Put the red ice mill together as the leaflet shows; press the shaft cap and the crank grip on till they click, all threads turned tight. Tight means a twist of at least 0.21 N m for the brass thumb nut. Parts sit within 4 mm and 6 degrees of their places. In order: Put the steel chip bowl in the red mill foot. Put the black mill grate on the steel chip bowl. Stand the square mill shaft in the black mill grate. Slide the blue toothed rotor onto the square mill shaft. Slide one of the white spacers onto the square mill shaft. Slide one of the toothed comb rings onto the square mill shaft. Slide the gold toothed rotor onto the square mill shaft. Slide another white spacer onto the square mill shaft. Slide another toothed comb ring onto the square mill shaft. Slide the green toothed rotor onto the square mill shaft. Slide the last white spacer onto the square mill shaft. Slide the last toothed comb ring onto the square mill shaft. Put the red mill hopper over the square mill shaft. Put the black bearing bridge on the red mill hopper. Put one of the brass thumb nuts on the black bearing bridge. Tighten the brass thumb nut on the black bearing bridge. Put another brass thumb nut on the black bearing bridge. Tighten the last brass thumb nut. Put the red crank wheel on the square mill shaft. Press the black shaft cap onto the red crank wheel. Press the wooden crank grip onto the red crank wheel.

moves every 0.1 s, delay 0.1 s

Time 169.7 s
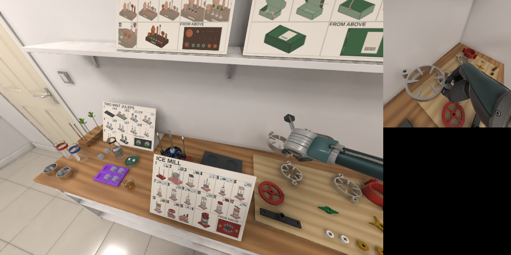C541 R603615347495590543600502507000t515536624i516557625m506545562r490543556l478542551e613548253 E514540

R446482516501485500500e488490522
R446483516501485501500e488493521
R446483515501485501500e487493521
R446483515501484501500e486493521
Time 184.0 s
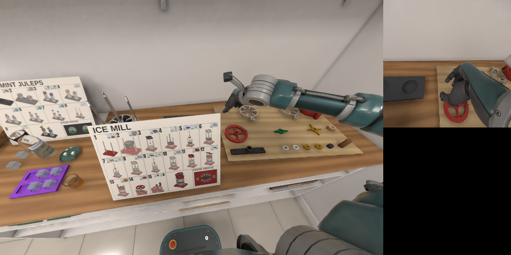C549 R534593365465592516537498593017t515525624i515569626m507543575r490540566l478539560e607541283 E492549

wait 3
Rt500497501i500504501
Rt499486502i499516502
Rt500474501i500528500
Rt500469498i500530497
Rt501476497i501520496
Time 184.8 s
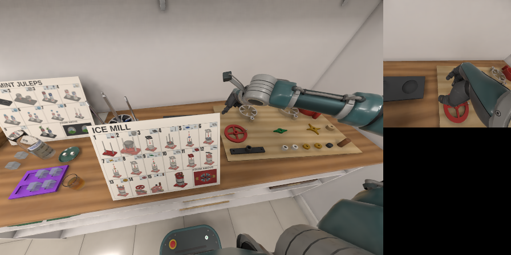C549 R534593365465592516536497593038t514511626i514586628m507543575r490540566l478539560e607541284 E491549

hold
hold
hold
R506493496t500502501i500498501
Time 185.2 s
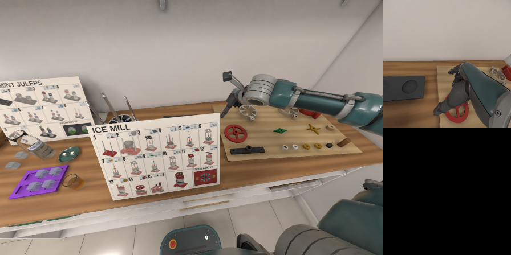C549 R534593365465592516536497593071t515488623i515603625m507543575r490540566l478539560e607541284 E491549

R514485492t500508502i500492501
R526477491500501500500t500511501i500488500
R534475494t500513501i500489497
R541477502500502500500i500490490
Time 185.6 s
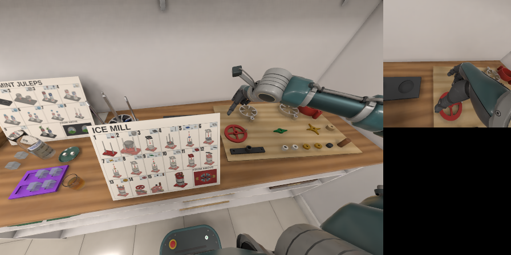C549 R541587363465592517537497593057t515495624i515592625m507543575r490540566l478539560e610542278 E491549

R544482510500503500500i501488483
R546488519500504500500t500502497i501489486
R546492525500504499500t500505493i500497493
R546495528500504499500t500510485i500497498
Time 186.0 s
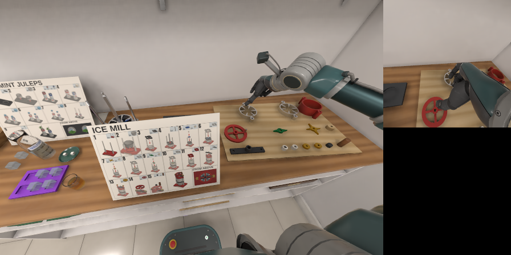C549 R560580369465592518541498591041t516504624i516577609m507543575r490540566l478539560e614545270 E491549

R545495528500504499500t500511484
R547496525500505500500t500510488e498495503
R548497522501506500500t500504500i501495498m500500499r500500499l500500499
R551500515501506499500t500500499i500499500r500499500l501500500
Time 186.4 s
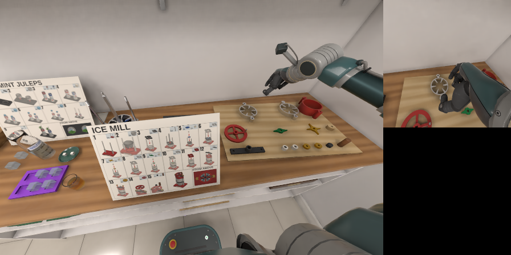C549 R579579380467592519547498588026t516518607i516575608m507543575r490540566l478539560e613545271 E491549

R552505507500507499500t500502498i500498500r500499500
R553508498500507499500t501509495i501494498m500500498r500500498l500500499
R552510492501507499500t500498499i500501500m499500500r500501500l500501500
R551513486501508499500t500499500i500502500l500500501
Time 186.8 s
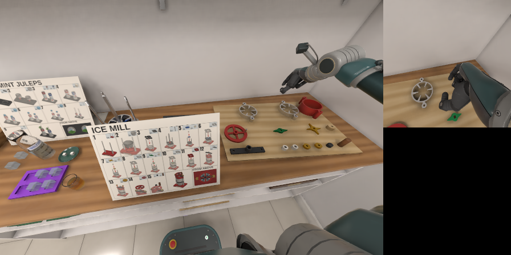C549 R601581383469593522554498584019t516523606i517569606m507544573r490540565l479539559e614546270 E491549

R550516481500509499500t500497501i499505502r500500501l500500501
R546519477500509499500m500500501
R543522474500508500500
R542525474500508500500
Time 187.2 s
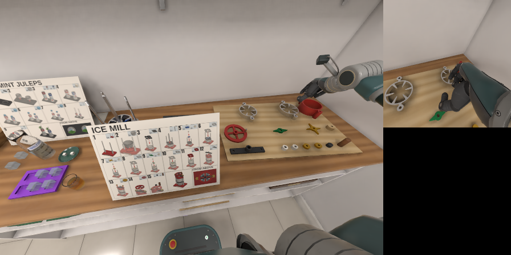C549 R621589376473593526564497577024t516520607i516574608m506543574r490540566l478539560e616551262 E491549

R542527477500508499500
R542529483500508499500
R542531490500507499500
R543532495500507499500
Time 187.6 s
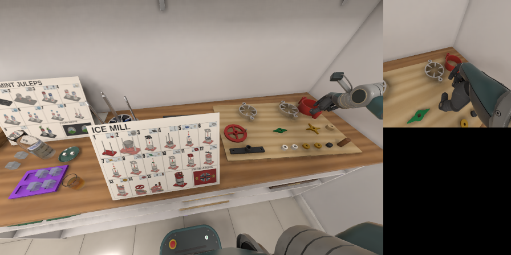C549 R639601368476593528572497569024t516520607i516574608m506543574r490540566l478539560e618554255 E491549

R543533499499506499500
R540534500500506500500
R535534500500505500500
R525534499500504499500
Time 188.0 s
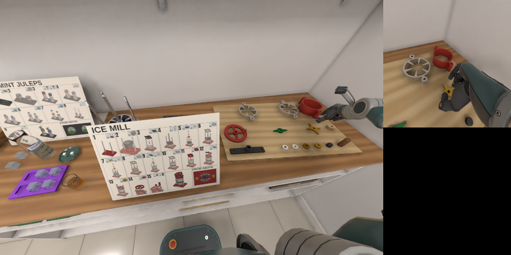C549 R657615368478593530577498563024t516520607i516574608m506543574r490540566l478539560e617553262 E491549

R515533499500503499500
R506529499
R500523498
R497512498
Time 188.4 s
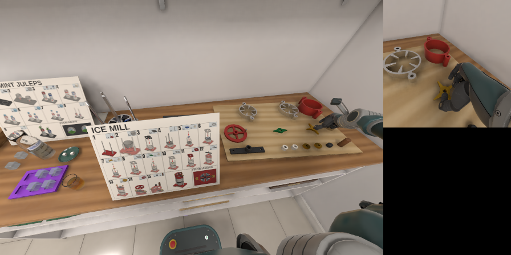C549 R664628368480593530579497561024t516520607i516574608m506543574r490540566l478539560e614556271 E491549

hold
R498498498
hold
hold
